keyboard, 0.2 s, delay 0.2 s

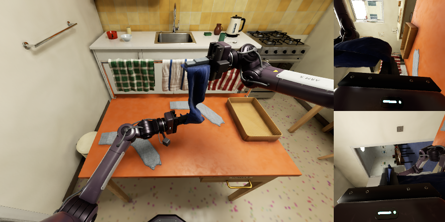R 69 197 383, -95 0 -31, 0 100 0, 4. L 108 452 391, 95 0 31, -2 100 5, 5. Base. Head 0 46. Camera 1505, 0 72 69, 100 0 0

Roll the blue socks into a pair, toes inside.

R> f1 x4 L> r2 i8 j3 z2
